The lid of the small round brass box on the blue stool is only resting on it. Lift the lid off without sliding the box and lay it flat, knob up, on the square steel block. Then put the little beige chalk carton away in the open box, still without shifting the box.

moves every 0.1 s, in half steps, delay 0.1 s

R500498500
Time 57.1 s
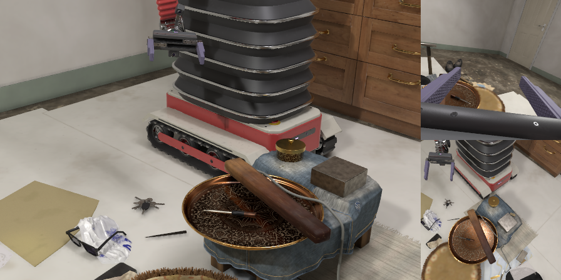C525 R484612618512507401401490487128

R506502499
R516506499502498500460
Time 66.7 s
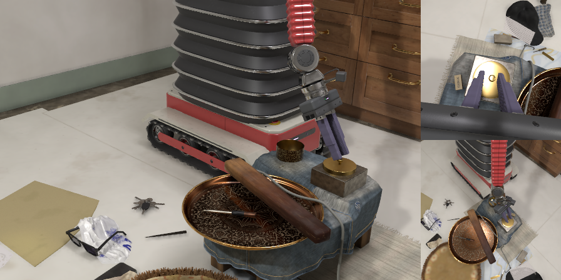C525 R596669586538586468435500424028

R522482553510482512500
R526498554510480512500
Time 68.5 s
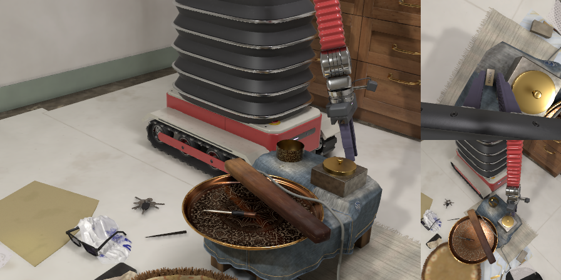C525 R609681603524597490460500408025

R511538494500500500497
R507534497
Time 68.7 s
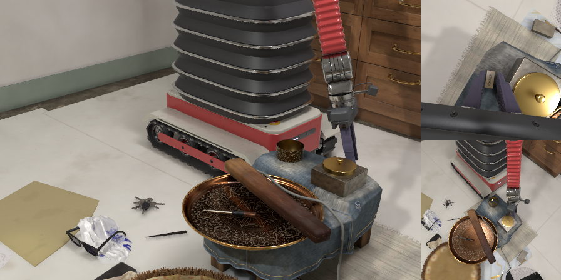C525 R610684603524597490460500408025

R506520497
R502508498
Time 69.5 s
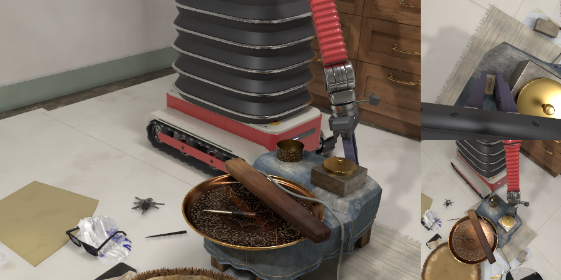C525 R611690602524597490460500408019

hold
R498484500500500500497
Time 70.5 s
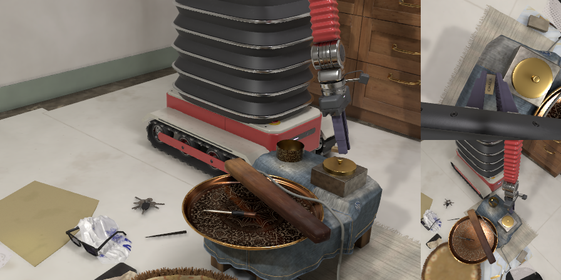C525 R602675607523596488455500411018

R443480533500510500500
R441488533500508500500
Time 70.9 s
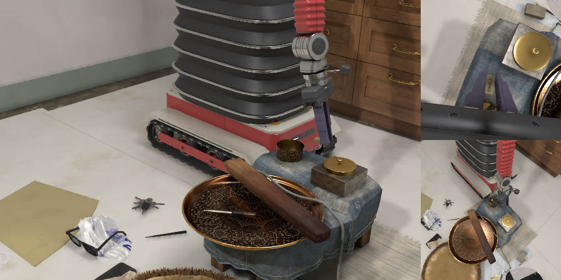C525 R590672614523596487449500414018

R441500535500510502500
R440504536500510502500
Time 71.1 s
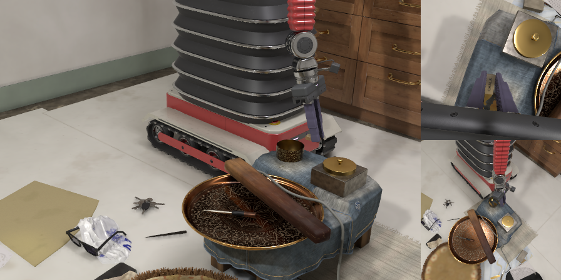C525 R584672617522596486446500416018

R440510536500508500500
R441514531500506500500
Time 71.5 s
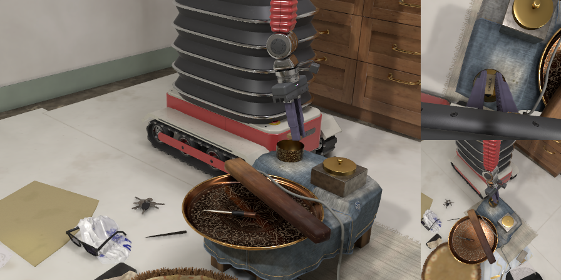C525 R571675624521596485441500419018

R487514508
hold
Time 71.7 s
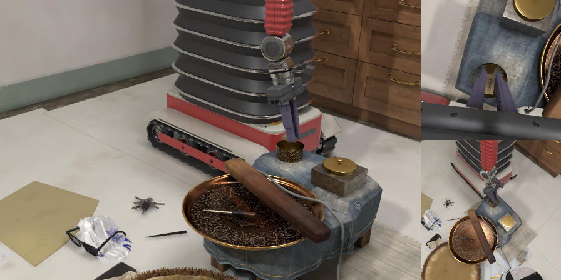C525 R569677625521596485441500419018

hold
R500498498
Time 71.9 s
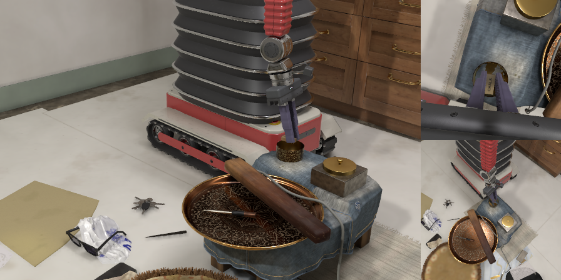C525 R569677626521596485441500419018

hold
R498502500
R498508500
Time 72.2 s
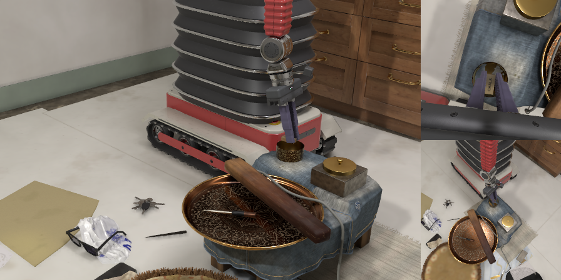C525 R569677626521596485441500419018

R498522500
R498536500
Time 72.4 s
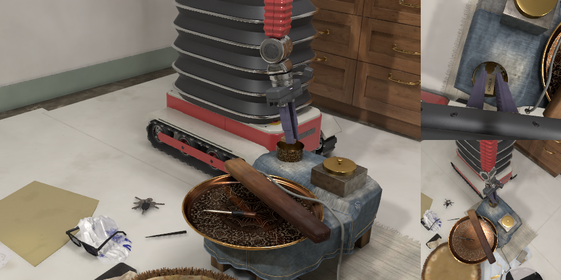C525 R569678626521596485441500419018

R498540502
R500532500
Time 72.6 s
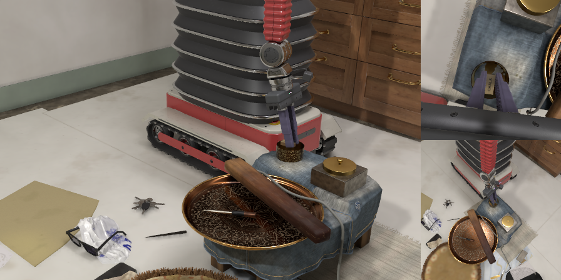C525 R569682626521597485441500419018

R500522500500502500500
R500514500
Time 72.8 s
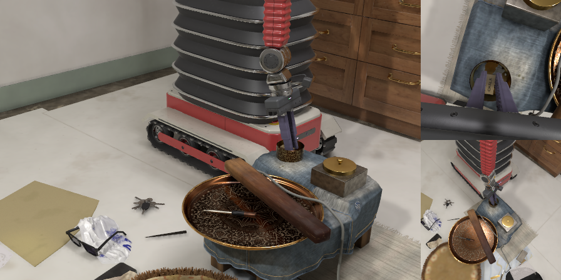C525 R568686626521597485441500419018

R500508498500500500509
hold
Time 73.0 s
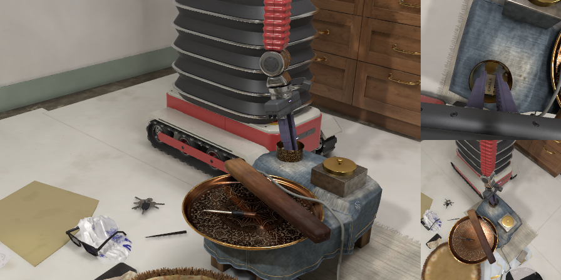C525 R568688626521597485440500420018

hold
hold
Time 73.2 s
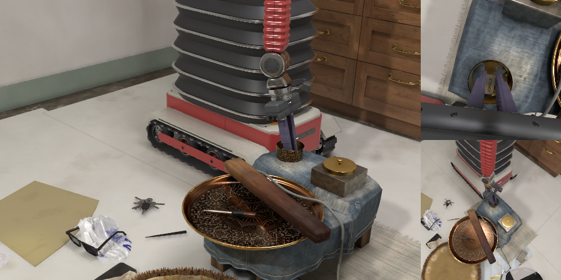C525 R568689626521597485441500420018

hold
hold
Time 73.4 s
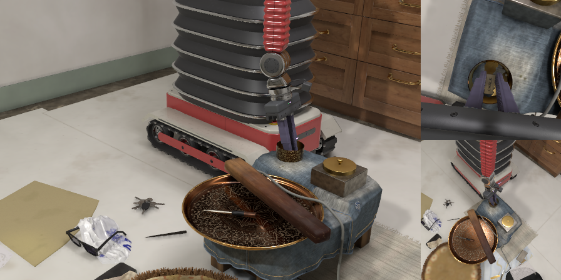C525 R568689626521597485441500420025

hold
hold
R500486500
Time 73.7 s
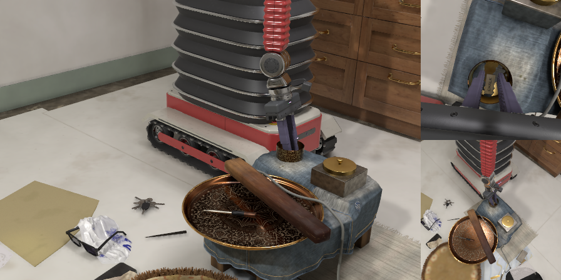C525 R568689626521597485441500420027

R500470500
R500446500
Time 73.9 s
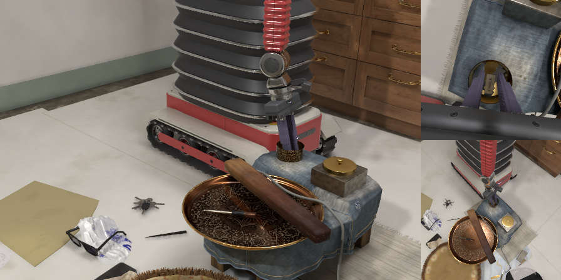C525 R568688626521597485440500420027

R500426500500500500540
R498416502500500500540
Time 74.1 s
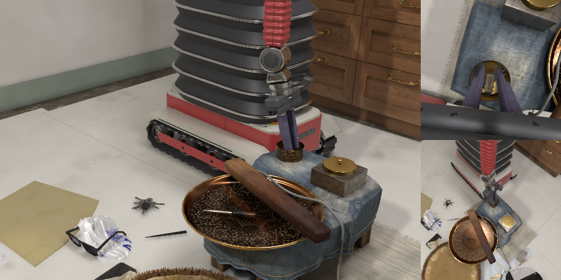C525 R568683626521597485441500420027

R497418505500500500540
R490424510500500500540
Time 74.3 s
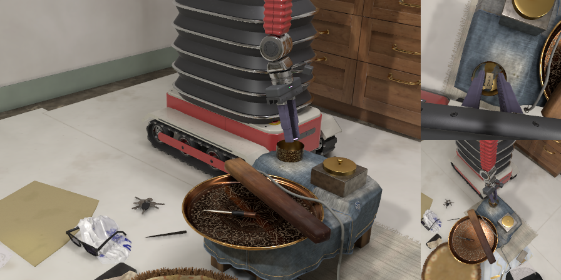C525 R568674626521596484440500420028

R484428513502500500533
R479438516
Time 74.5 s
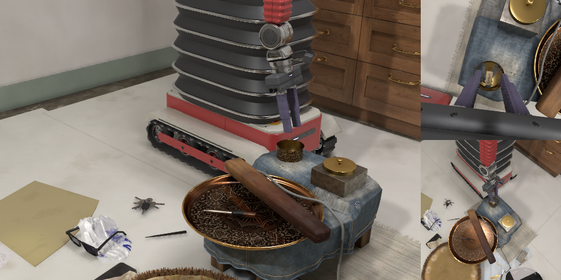C525 R567666626521596484440500420046

R477450519
R481468518
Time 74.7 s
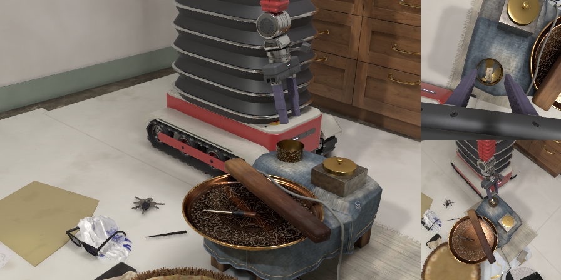C525 R565659628521597485440500420064

R488482510
R494490503
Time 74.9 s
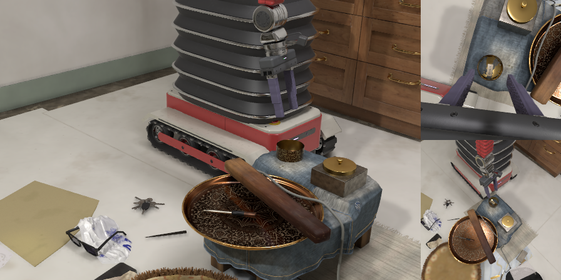C525 R563656630521597485440500420070

hold
hold
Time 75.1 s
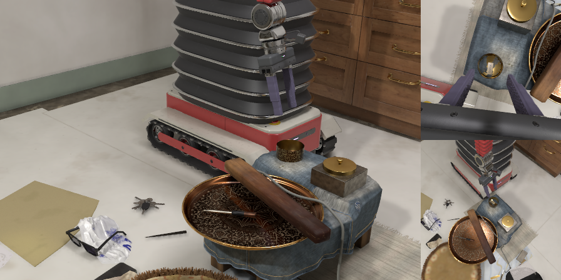C525 R562655630521597485440501420070

hold
hold
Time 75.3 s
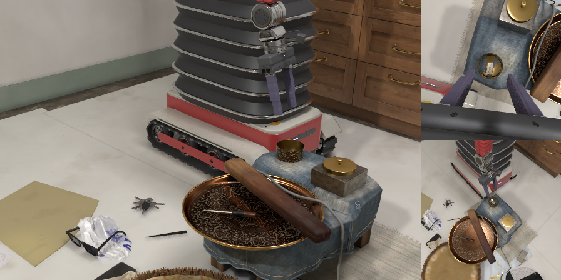C525 R562655630521597485440501420070

hold
hold
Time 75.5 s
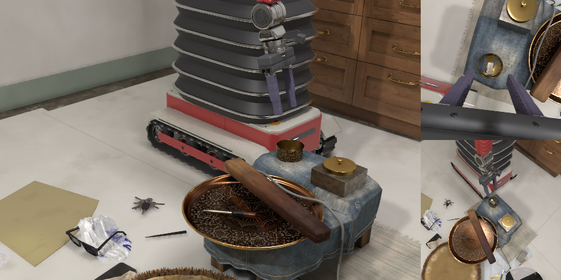C525 R562655630521597485440501420070

hold
hold
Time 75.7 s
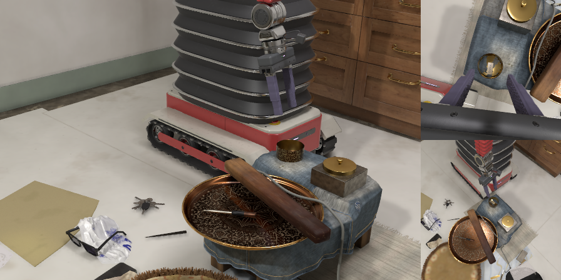C525 R562655630521597485440501420070

hold
hold
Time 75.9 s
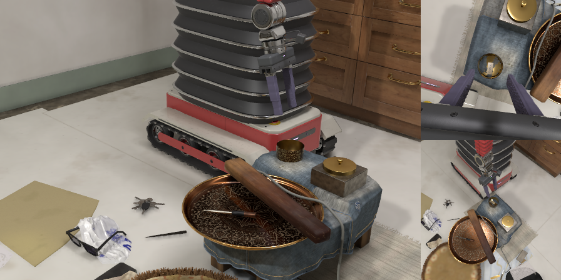C525 R562655630521597485440501420070

done
